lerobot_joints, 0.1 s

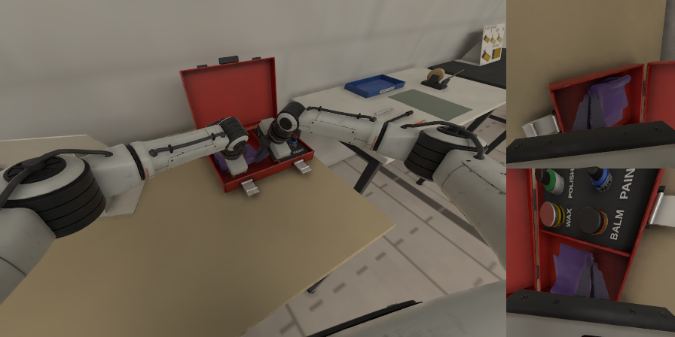R joints 75 36 -83 76 71 -57 -62, 658 -182 34, 43 21 -88, -86 -20 -47, 4. L joints 83 -8 -99 54 62 -67 -9, 633 -70 34, 48 0 -88, 86 20 47, 4. Torso joints 381. Base. Head -15 45. Camera 149 -22 503, 69 -19 -70, -26 -96 0
{"right_j1.pos": 75.1, "right_j2.pos": 36.5, "right_j3.pos": -83.3, "right_j4.pos": 76.1, "right_j5.pos": 70.9, "right_j6.pos": -57.2, "right_j7.pos": -62.4, "right_grip.pos": 3, "left_j1.pos": 83.0, "left_j2.pos": -7.6, "left_j3.pos": -98.9, "left_j4.pos": 53.6, "left_j5.pos": 61.8, "left_j6.pos": -67.4, "left_j7.pos": -8.8, "left_grip.pos": 3, "t1.pos": 381.3, "forward.pos": 0.0, "left.pos": 0.0, "turn_left.pos": 0.0, "pan.pos": -15.4, "tilt.pos": 44.6}

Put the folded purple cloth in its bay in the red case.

{"right_j1.pos": 75.1, "right_j2.pos": 36.5, "right_j3.pos": -83.3, "right_j4.pos": 76.1, "right_j5.pos": 70.9, "right_j6.pos": -57.2, "right_j7.pos": -62.4, "right_grip.pos": 28, "left_j1.pos": 83.0, "left_j2.pos": -7.7, "left_j3.pos": -98.9, "left_j4.pos": 53.4, "left_j5.pos": 61.9, "left_j6.pos": -67.5, "left_j7.pos": -8.8, "left_grip.pos": 28, "t1.pos": 381.3, "forward.pos": -0.2, "left.pos": 0.0, "turn_left.pos": 0.0, "pan.pos": -15.4, "tilt.pos": 44.6}
